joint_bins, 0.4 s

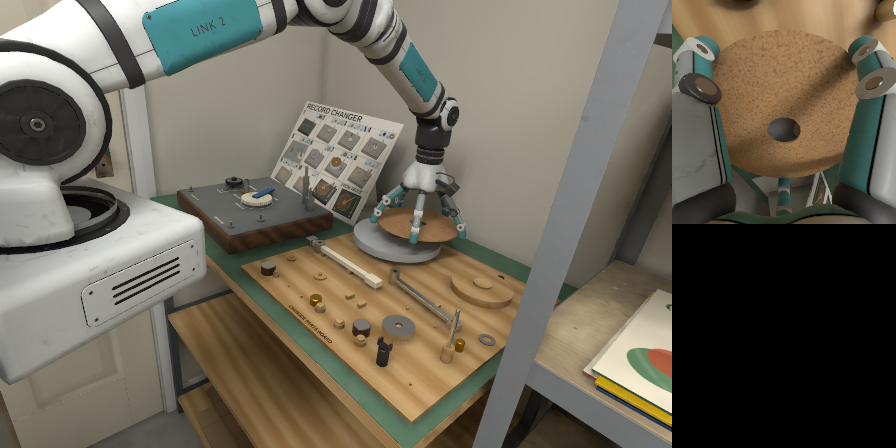R joints 16 59 63 0 58 -102, 720 -190 77, -1 -1 -100, 7 100 -1, 158, tips 0 -104 138, 98 -32 138, 60 83 139, -60 83 139, -98 -32 138. Torso joints 755. Base. Camera -111 -416 436, 81 43 -41, 50 -86 8

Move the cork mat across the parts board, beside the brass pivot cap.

127 127 129 129 126 128 255 128 128 128 128 128 128 128 128 128 128 128 128 128 128 128 128 128 128 128
